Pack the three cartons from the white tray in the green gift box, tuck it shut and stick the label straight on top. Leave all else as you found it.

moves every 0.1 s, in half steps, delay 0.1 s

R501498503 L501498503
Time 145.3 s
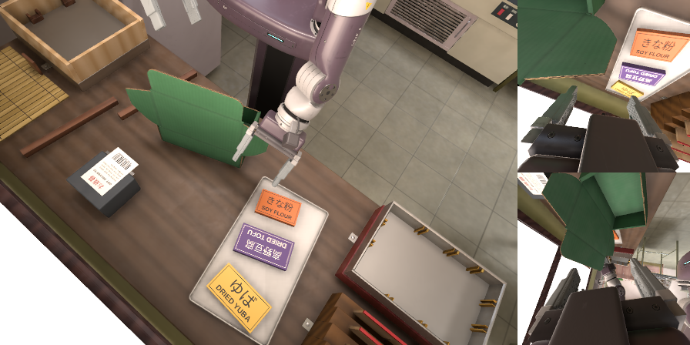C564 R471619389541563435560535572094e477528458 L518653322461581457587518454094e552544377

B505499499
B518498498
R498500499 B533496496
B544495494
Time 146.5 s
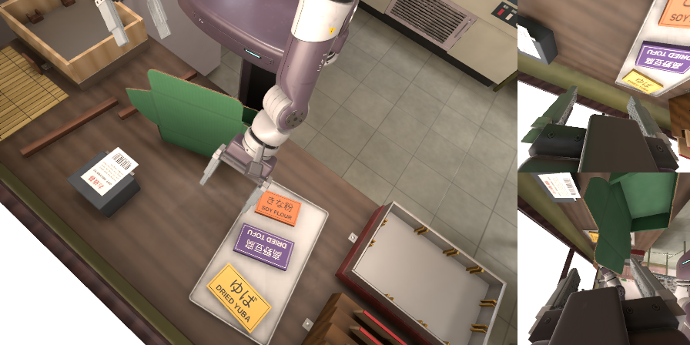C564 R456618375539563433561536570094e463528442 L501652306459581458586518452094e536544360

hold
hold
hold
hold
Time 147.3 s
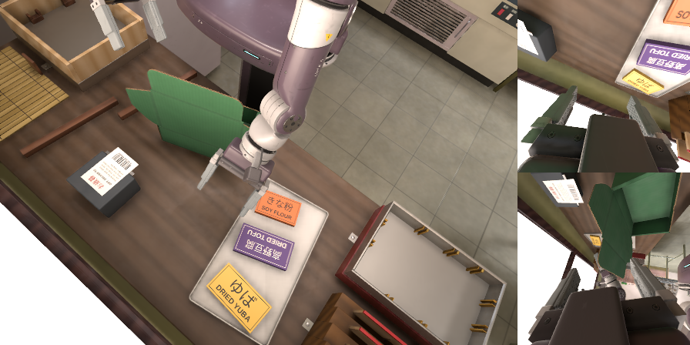C564 R453620373536568436560536571093e462528442 L500653303459580456588521456094e535545359

R411536502527512560500 L494496445498446538500
R395530505524518567500 L497498440497440544500
R389518507518520573495 L500498437497438547500
R391506508512520574500 L503498439497440547500
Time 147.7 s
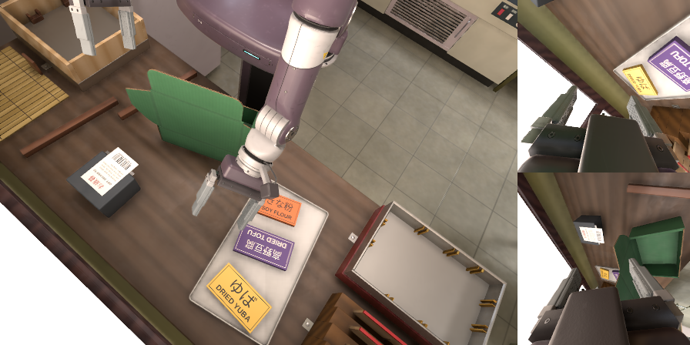C564 R434627373498585447550547573085e464527441 L499653291459569440589545491094e534550356

R393496512509518576500 L505496440496440548500
R401488510506508577500 L510498444495442550500
R412480501501494576495e492526483 L513498446495442550500
R428476482502476572500e477516463 L515500450495444550500
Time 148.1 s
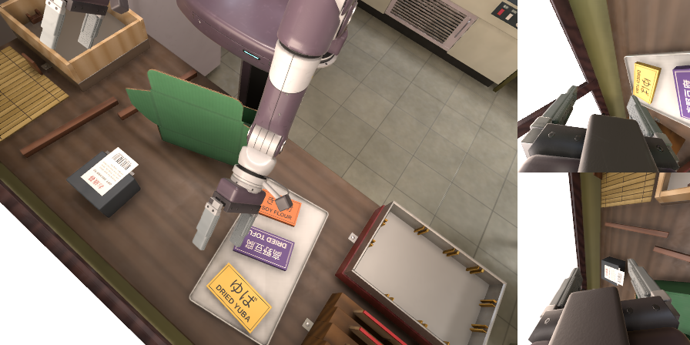C564 R414627374454576453530562572085e466532442 L500653279466556424568570521094e531558351

R443478466505462567500e466512455 L515502450496444553500
R458484459510454560500e459514453 L520506453496444553500
R469488457512450557495e452512450 L522508457496444553500e486524488
R478492458516450555500e451518459 L523510463496446553500e475540483
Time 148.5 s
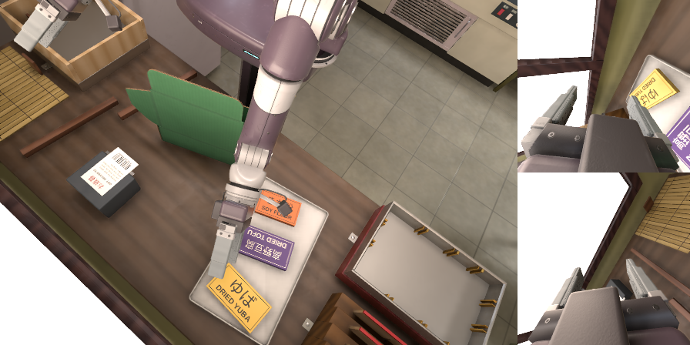C564 R400622367437548439474561575075e460535433 L504654267484543411519590539094e526566347

R484496460519448554500e455524470 L525512466494444554500
R489500459520446552500e455526477 L526516469494444554500
R493504461522446549495 L525518474497446554500
R499510466523446547500 L526522479498446552500
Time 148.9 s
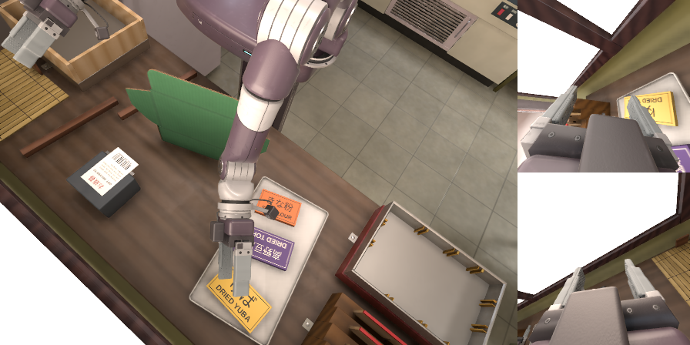C564 R397622357448535422429532563070e450539426 L509658260505537407468589534094e522574343

R504516469524444546500 L526526484498446552500
R509522472524442543500 L522528486498446552500
R511522476522440539495 L520530489501446552500
R517522478515436532500 L519534494501444552500
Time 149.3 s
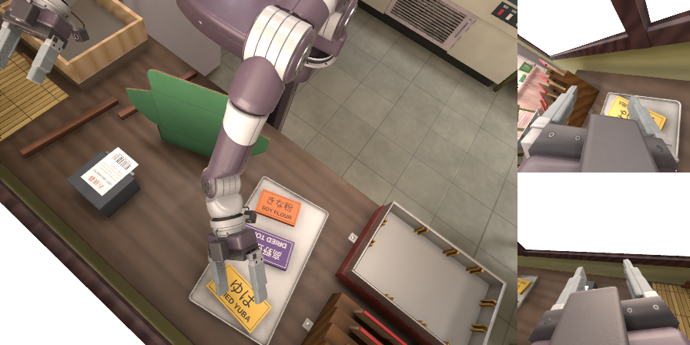C564 R398625351467536413406499535070e441543424 L513663256524541412432572515094e518581340

R525520481507432524500 L517536497502444550500
R534520489503428514500 L513538499503444548500
R539520500504426505495 L509540501503444548500
R541522514507424497500 L507542505505442549500
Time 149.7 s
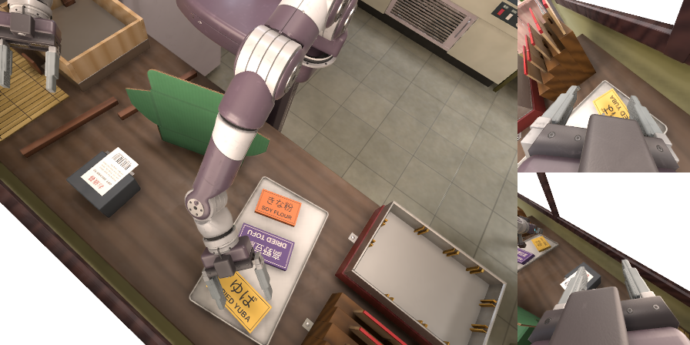C564 R404630347511539409404479480060e431549422 L517672255542556429410538477094e515586337

R539524524511424491500 L503542507506442548500
R533524533518428488500 L497542508507442546500
R526522540522432486496 L493542510508444544500
R518516537521448487500 L493532510507456536500
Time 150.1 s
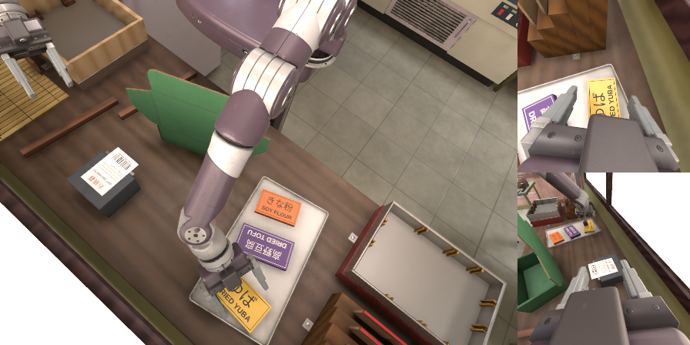C564 R411635352558545432428489432056e419558418 L516681256546574451420509440094e515592332

R512510528516464491500 L495520507505472525500
R507504515508482496500 L499508504503486514500
R505500506503494499500
L502498504500500500500
